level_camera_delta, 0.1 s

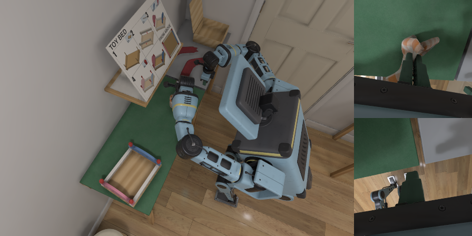R 244 1095 898, 0 100 1, 39 -1 92, 0. L 59 1027 725, -17 95 25, 43 -16 89, 4. Base. Camera 1965, 5 86 50, 100 -6 0

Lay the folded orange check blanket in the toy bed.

R500500500 L483478469501500501496 B500500500
